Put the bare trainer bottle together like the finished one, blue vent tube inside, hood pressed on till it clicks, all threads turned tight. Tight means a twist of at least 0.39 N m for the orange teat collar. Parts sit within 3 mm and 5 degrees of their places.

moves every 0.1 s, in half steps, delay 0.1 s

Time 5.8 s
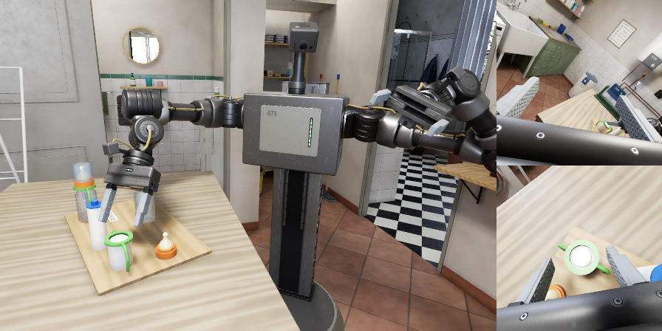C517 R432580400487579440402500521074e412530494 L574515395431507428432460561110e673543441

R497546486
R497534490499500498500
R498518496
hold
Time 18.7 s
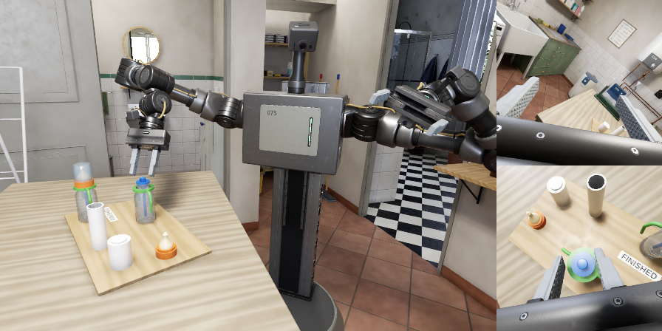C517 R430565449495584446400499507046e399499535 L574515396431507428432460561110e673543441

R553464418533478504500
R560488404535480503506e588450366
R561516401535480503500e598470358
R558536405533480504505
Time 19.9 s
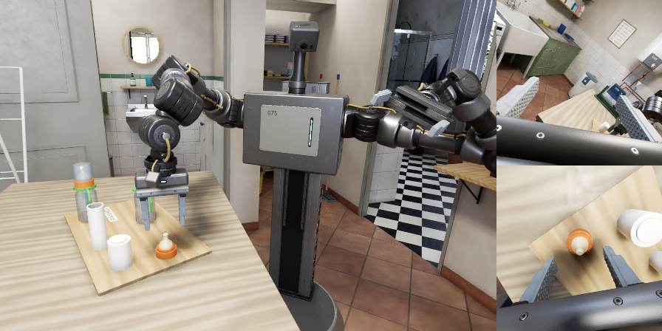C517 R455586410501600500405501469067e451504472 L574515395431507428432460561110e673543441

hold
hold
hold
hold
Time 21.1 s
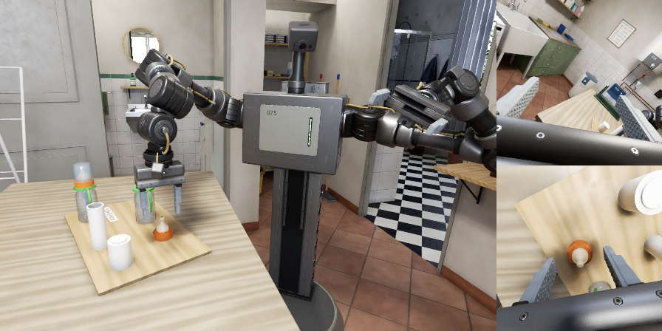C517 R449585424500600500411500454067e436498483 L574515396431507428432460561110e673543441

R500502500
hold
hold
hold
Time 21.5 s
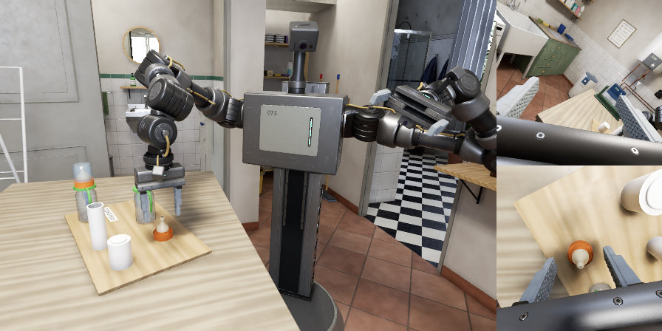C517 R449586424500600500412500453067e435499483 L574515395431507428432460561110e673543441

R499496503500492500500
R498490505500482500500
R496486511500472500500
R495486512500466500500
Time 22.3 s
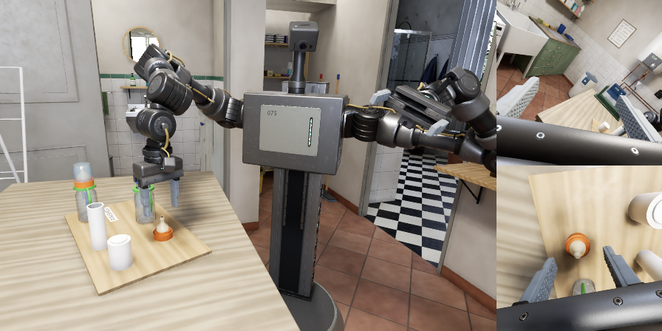C517 R448582427500600500434500424067e434494486 L574515395431507428432460561110e673543441

R498496510500460500500e492498506
R497500508500460500500
R496506506500460500500
R498508505500460500500
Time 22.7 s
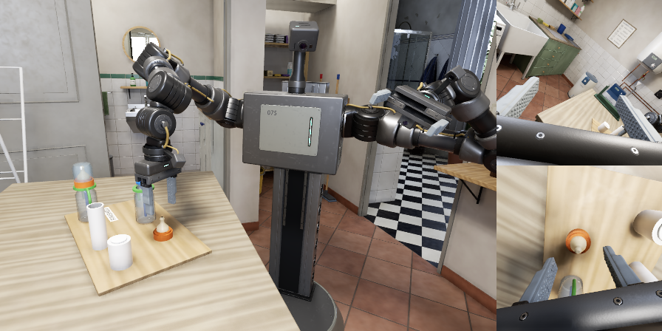C517 R447582429500600500457500409067e433493488 L574515395431507428432460561110e673543441

R500512504500460500500
R499514503500462500500e492514497
R498516501500468500500e492518497
R498514501500476500500
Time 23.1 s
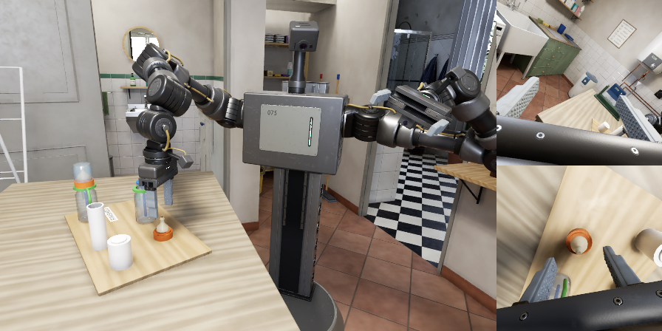C517 R447585430500600500482500402067e432495487 L574515395431507428432460561110e673543441

R500508500
R501502502500496500500
hold
R500500500
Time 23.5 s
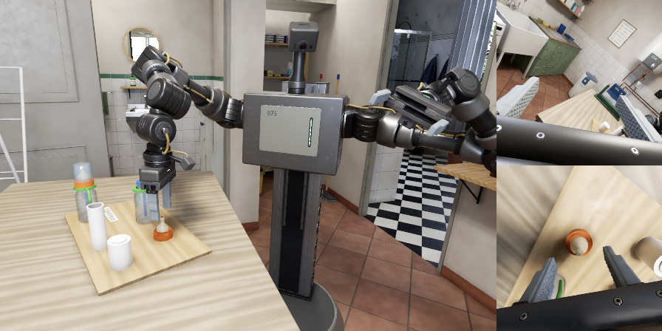C517 R447586430500600500488500401067e431496487 L574515395431507428432460561110e673543441

hold
R500508500
R500524500
R501544502
R500562500
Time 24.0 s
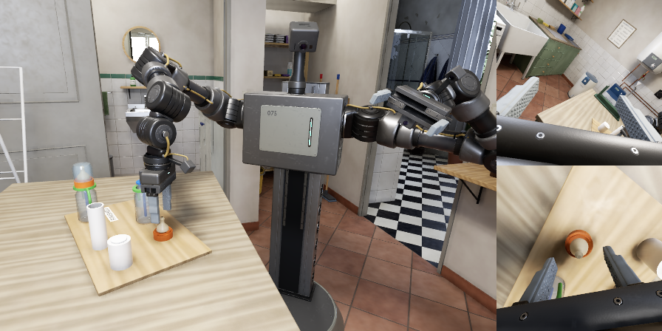C517 R447590430500600500488500401067e431498486 L574515395431507428432460561110e673543441

R500566500
R500556500
R501536502
hold
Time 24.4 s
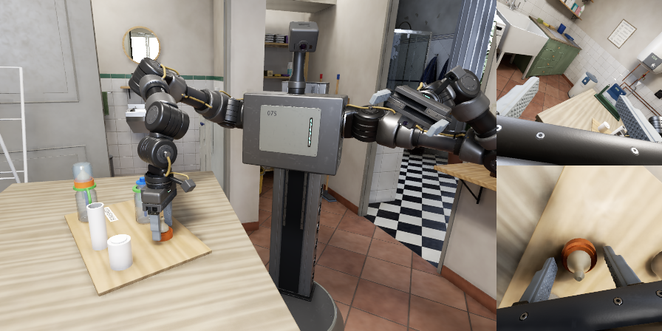C517 R447601430500600500487500401067e430505484 L574515395431507428432460561110e673543441

R500504500
hold
R500500500500500500474
hold
hold
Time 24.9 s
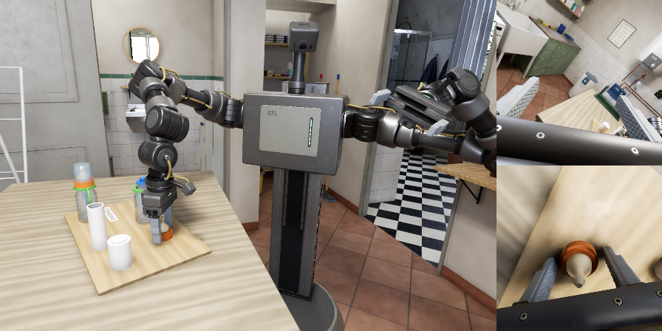C517 R447602430500600500487500401067e430506484 L574515395431507428432460561110e673543441

hold
hold
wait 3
R501480497 L481506498499504498500
R505458496 L459514493496510497496
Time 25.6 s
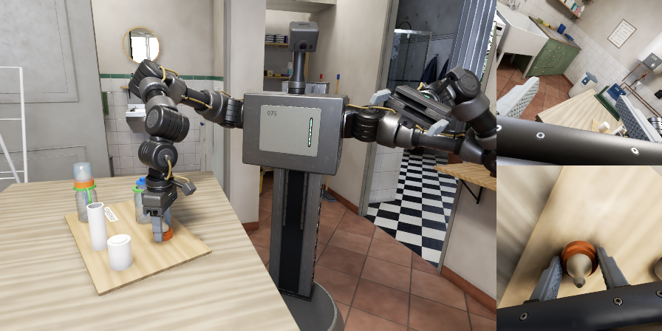C517 R447601430500600500487500401049e430505484 L574515395431507428432460561110e672544440

R503424496500502500500 L428526484495520498500
R497404504500504500500 L407534479494526496493
R486388516500506500500 L391540478491528495500
R474386533500506500500 L384540481490530494497
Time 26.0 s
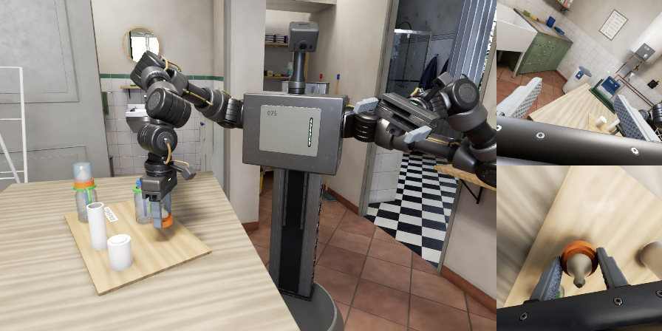C517 R448589429500600500486500401049e431498486 L562519393424506436438463569103e664552434

R458394550502506499500 L380542483490532494500
R449408563502506499500 L380542487490532494497
R440432574502506499500 L382546491491532495500
R436452578501506502500 L382548496491534495496
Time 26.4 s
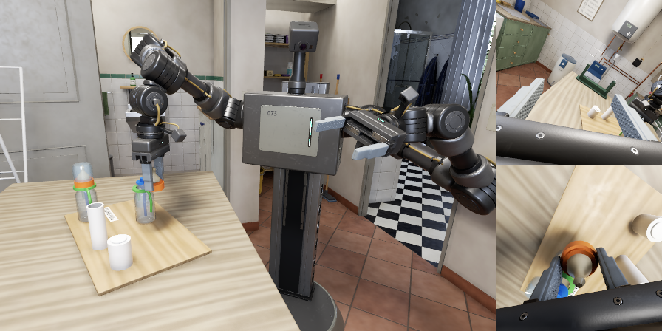C517 R441568438500600500482500402049e427486498 L539527389412506453453470583097e645565426

R444476568 L381550503490534494500
R459490549 L383548511490534494497
R478498524502502499500 L384550519490534494500
R493500508 L391552527490534494496
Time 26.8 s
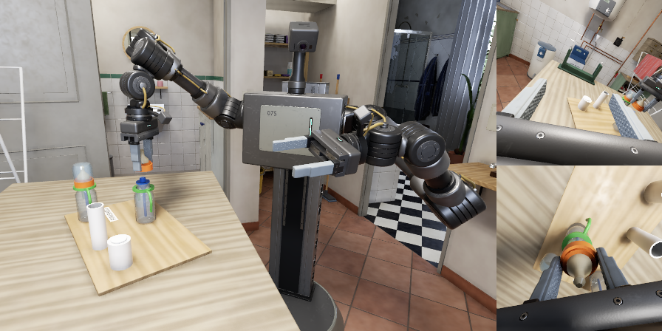C517 R429561452500600500480500402049e419482513 L512538389403508477475478594090e623573421

L392552539488534495500
L397552548490534494497
L402552564490532494500
L406552573490532494497
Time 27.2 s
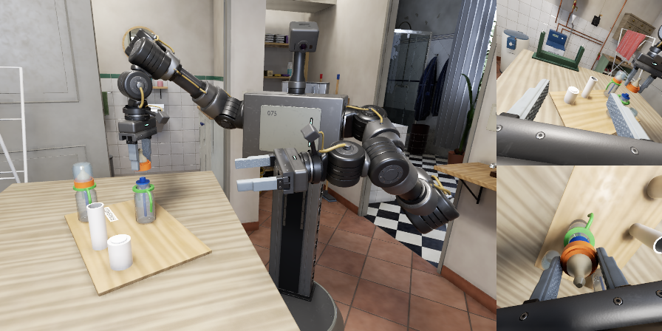C517 R429562452500600500479500402049e419482513 L491549397401511499498485599083e606573419

L414552578490532494500
L417552581492532493500
L418554583493530495500
L417556581491530495496
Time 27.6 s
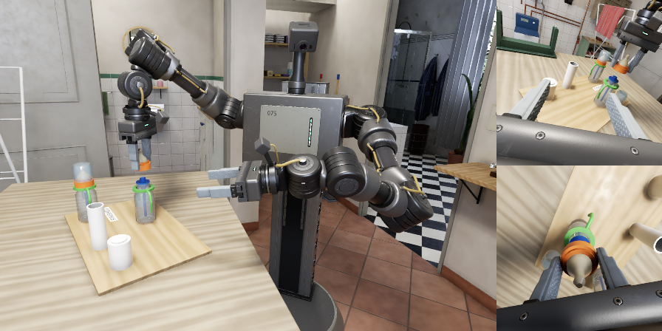C517 R429562452500600500479500402049e419482512 L473559413403516520519491598080e591573420

L418558578490530494500
L417560576490532494500
L419560575492532493500
L421564575492532493500
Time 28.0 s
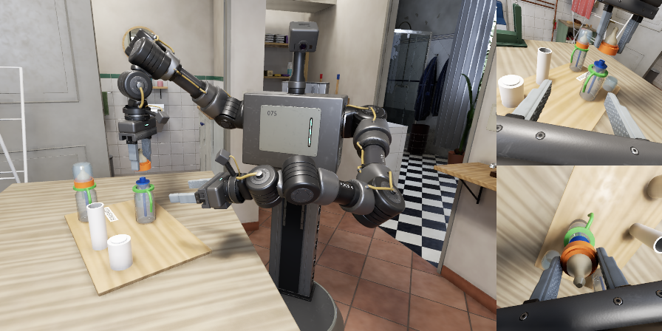C517 R429562452500600500479500402049e419482512 L457571428410521539539496592076e574570423

L425562570490528494500
L429560564491526495500
L442546551494522496500
L459532535496516495500
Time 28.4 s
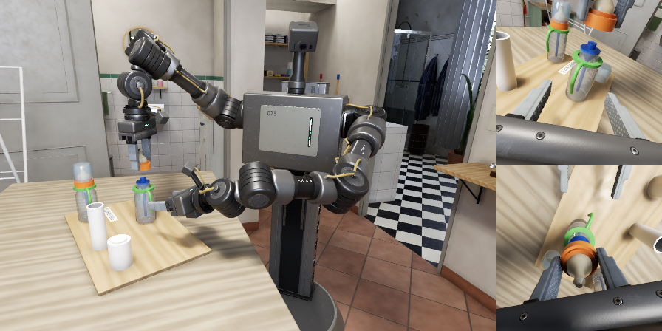C517 R429562452500600500479500402049e419482512 L442583442420527554556499583076e554562430

L479518517
hold
hold
hold
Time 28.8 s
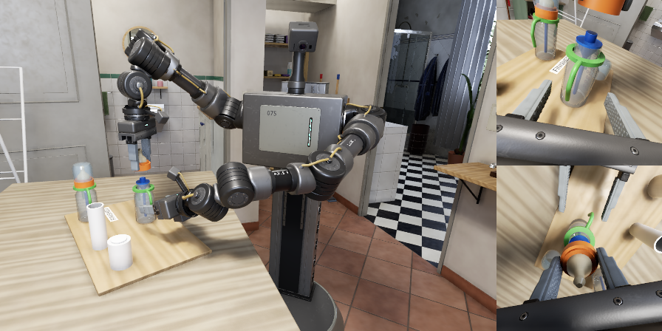C517 R429562452500600500479500402049e419482513 L438586445424529558560500580076e549559433

hold
L488504508
L476510519
L461514530
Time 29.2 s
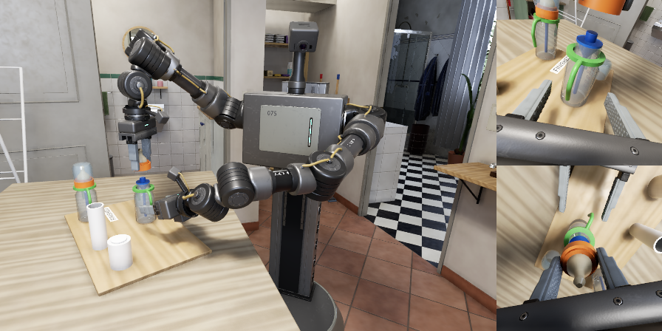C517 R429562452500600500479500402049e419482513 L437587446424529558560500580076e547559435

L452518535
L454516534
L466512526
L482506513
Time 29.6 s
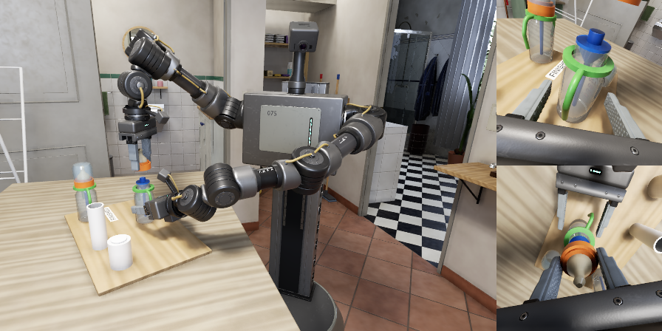C517 R429562452500600500479500402049e419482512 L429590452424529558560500580076e538557442

hold
hold
L500500500500500500469
L500500500
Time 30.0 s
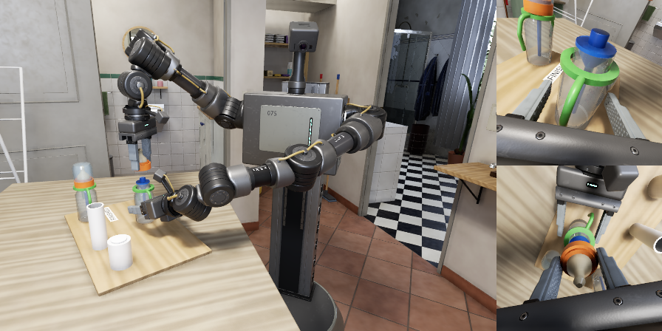C517 R429562452500600500479500402049e419482512 L427591453424529558560500580076e537557443

hold
hold
hold
hold
